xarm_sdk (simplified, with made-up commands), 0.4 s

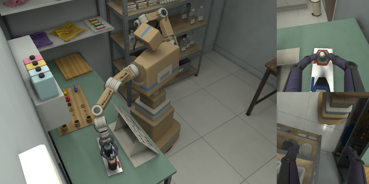R 314 -146 238, 0 0 -100, 0 100 0, 126, tips 0 -74 146, 0 74 147. L -315 788 121, -55 22 -81, 37 93 0, 27, tips 0 22 145, 0 -22 146. Base. Camera -976 1237 1400, 50 -53 -68, -73 -68 -1
right.set_servo_cartesian([313.8, -145.8, 238.1, -179.9, -0.1, 180.0])
right.set_gripper_position(850)
right.move_thumb(0.0, -74.4, 146.1)
right.move_index(0.0, 73.7, 146.7)
left.set_servo_cartesian([-314.7, 788.2, 120.7, 179.9, -36.2, 158.5])
left.set_gripper_position(184)
left.move_thumb(0.0, 21.5, 145.5)
left.move_index(0.0, -22.4, 146.1)
base.move(0.0, 0.0, 0.0)

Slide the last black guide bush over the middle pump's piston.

right.set_servo_cartesian([313.7, -145.8, 238.3, -179.9, -0.2, 180.0])
right.move_index(0.0, 73.6, 146.8)
left.set_servo_cartesian([-309.4, 787.8, 158.5, 180.2, -36.0, 158.0])
left.set_gripper_position(264)
left.move_thumb(0.0, 27.6, 145.5)
left.move_index(0.0, -27.4, 146.1)
base.move(0.1, 0.0, 0.0)
